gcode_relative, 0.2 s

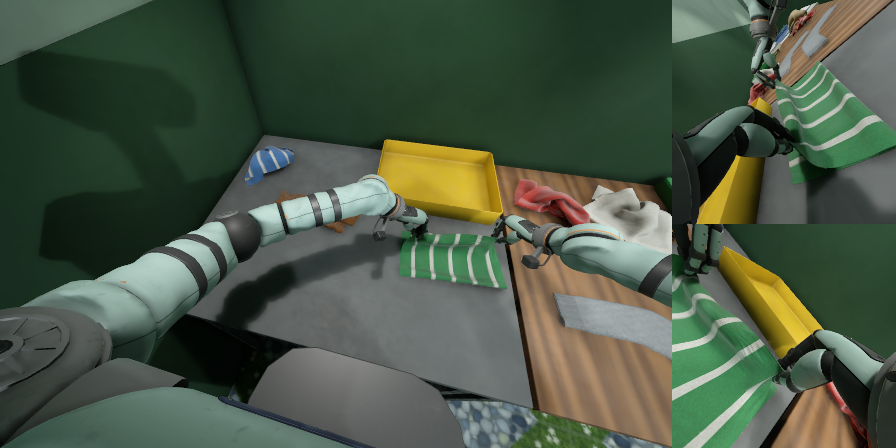R 547 -285 834, 12 15 -98, 91 38 17, 0, tips 10 35 103, 18 38 104, 4 42 105. L 517 -80 828, 5 -17 -98, -34 93 -17, 0, tips 12 -44 103, 19 -50 105, 4 -44 103. Base. Head 14 49. Camera 122 18 1381, 56 16 -81, 25 -97 -3

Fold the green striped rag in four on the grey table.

T1 G91 G1 X4.5 Y-0.1 Z-9.8
T2 G91 G1 X3.9 Y0.1 Z-8.1
